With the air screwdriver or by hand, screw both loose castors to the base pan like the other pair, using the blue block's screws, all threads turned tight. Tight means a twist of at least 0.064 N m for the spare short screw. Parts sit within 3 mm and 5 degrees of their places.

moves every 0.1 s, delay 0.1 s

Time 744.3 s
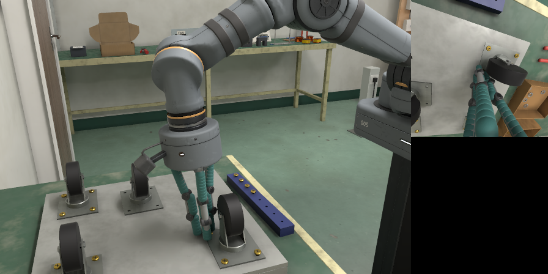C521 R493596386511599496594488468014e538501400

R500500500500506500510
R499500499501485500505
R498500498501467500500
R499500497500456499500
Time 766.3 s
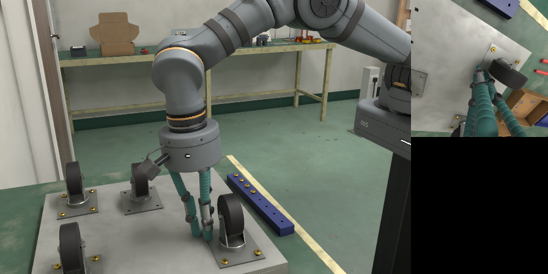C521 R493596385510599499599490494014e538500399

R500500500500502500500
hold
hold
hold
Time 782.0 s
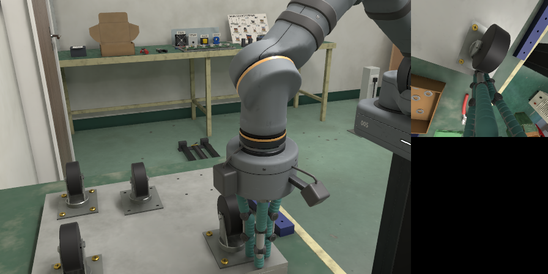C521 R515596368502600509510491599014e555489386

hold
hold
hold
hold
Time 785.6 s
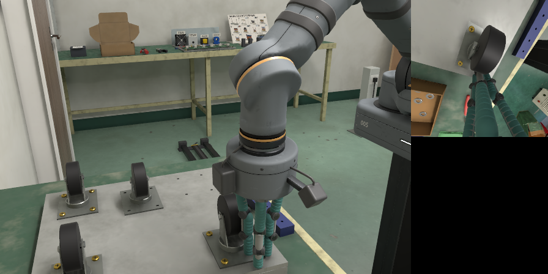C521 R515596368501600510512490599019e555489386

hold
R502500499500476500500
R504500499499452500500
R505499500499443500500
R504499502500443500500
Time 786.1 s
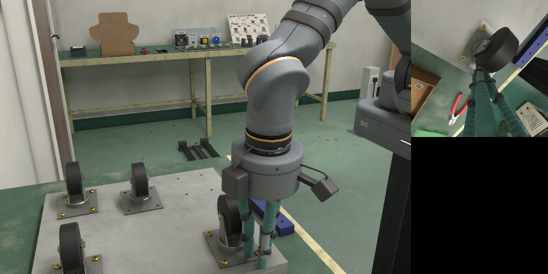C521 R516596368498600509477490597019e557487386

R503500504500444500500
R503500504500444500500e505491508
R502500505500443499500
R501500505500443499500
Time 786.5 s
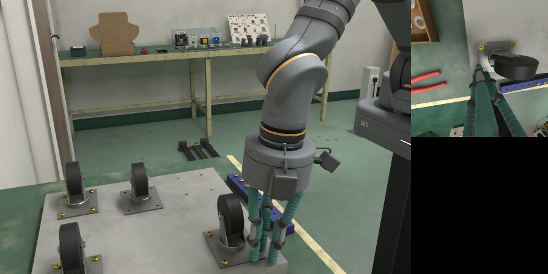C521 R517596369491600504411490545019e560482389

R498500505500444500500
R498500504500448500500
R500500502500467500500
R500500501500489500481
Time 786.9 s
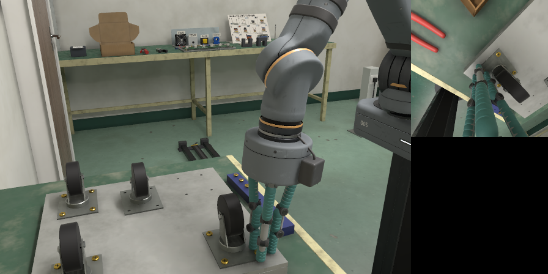C521 R517596371491599496407490465019e557478394

R500500500500500499500
R500500500500502499500
R500500500500502500500
R500500500500506500500
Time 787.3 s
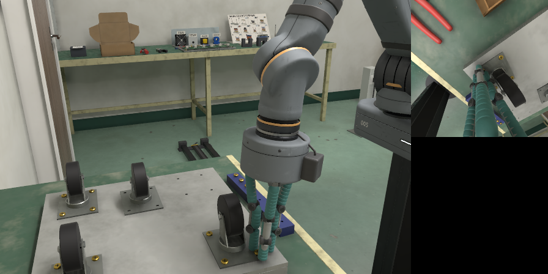C521 R517596371492600495411491456015e556478395

R501500498500526500500
R501500496500546500500
R500500496500554500500
R499500496500555500500
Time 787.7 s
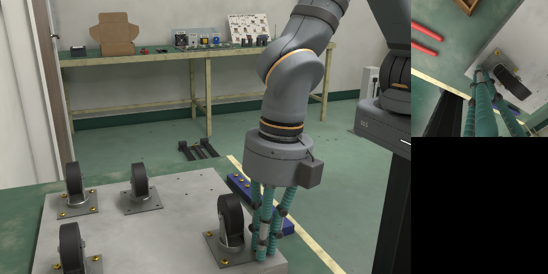C521 R517596371490600500401490492014e558479392

R498500496499556500500
R498500496499556501500
R497500497500556501500
R496500498500556501500e497512494
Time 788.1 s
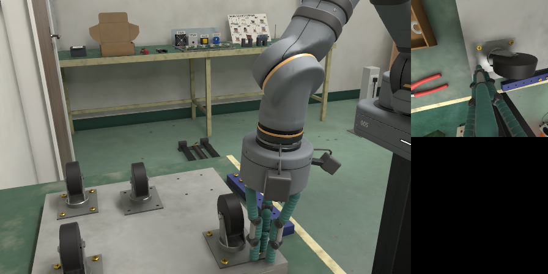C521 R517596369494600507428490568014e558483387

R496500499499556501500e496512497
R496500499499552501500
R497500500500532501500
R499500500500511501510
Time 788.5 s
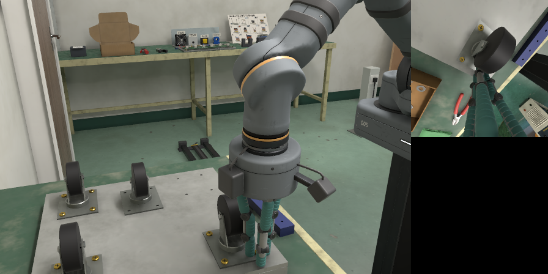C521 R515596368501600510501490600014e556489386

R500500500500502501505
hold
hold
hold
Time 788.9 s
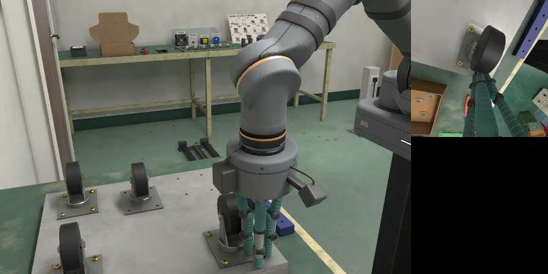C521 R515596368501600509512490599019e556489386

hold
R502500499500476500500
R504500499500452500500
R505500501500444500500
R504500502500443500500
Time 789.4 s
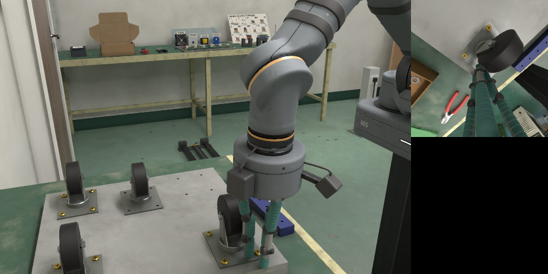C521 R516596368497600509466490594019e557487386

R503500503500443500500
R503499504500444500500
R502499505500444499500
R500500505500443499500
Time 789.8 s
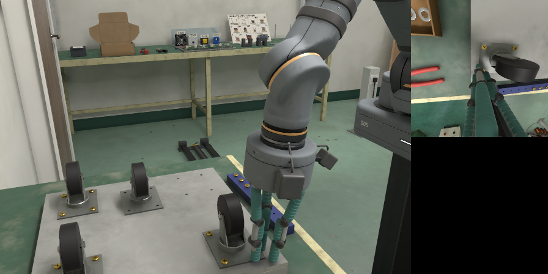C521 R517596369490599503407490535019e560481389

R499501505500443499500
R498500504500447500500
R499500503500468500500e496498506
R500500501500490499481
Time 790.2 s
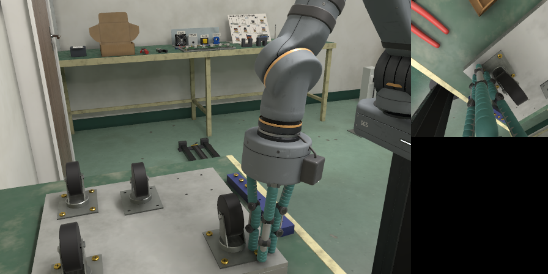C521 R517596371491599496410490459019e557478394

R501500499500500499500
R499500500500502500500
R500500500500503500500
R500500500500506500500
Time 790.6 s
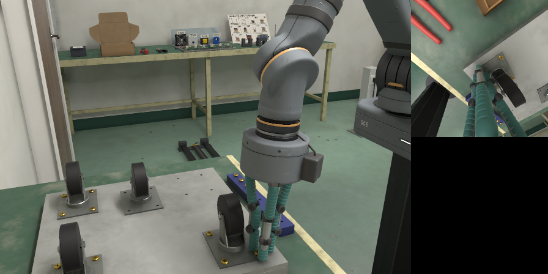C521 R517596371492600496410490457015e556478394

R501500498500525500500
R501500497500545500500
R500500496500554500500
R499500496500556500500
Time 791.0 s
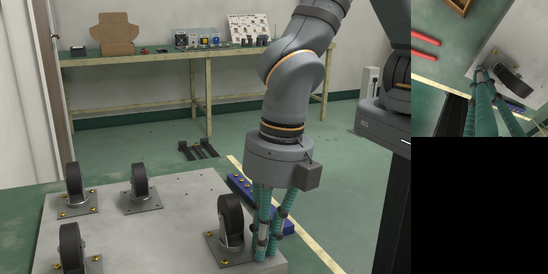C521 R517596370490600501400490502014e558479392

R498500496499556500500
R498500496499556501500
R497500497500556501500
R496500498500556501500
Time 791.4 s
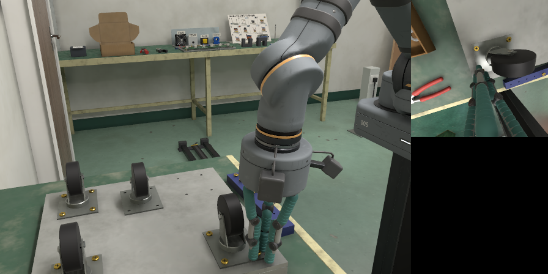C521 R516596369494600508435490576014e559484387

R496500498499556501500
R496500499499552501500e496511499
R497500500500532501500
R499500500500511502510
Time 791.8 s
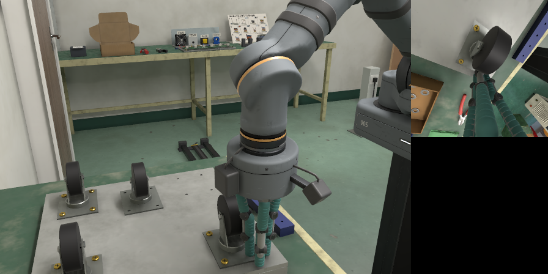C521 R515596368502600509507490599014e556489386

R500500500500502501505
hold
R499500500
hold
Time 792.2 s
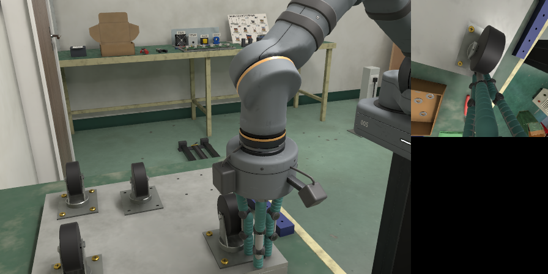C521 R515596368501600509512490599019e556489385

hold
hold
R502500499500476500500
R504500499500452500500
R505500500500443500500
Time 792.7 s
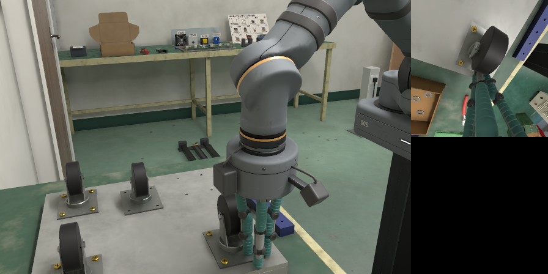C521 R515596368500600510498490600019e556488385

R505500502500443500500
R504500504500443500500
R503500504500444500500
R502500504500444499500
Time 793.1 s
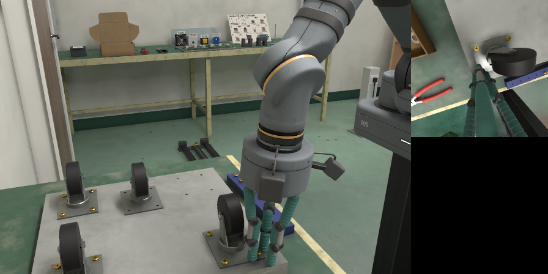C521 R517596369492599506423490563019e560483387

R500500505500444499500
R499500505500444499500
R498499504500447500500
R499500503500467500500
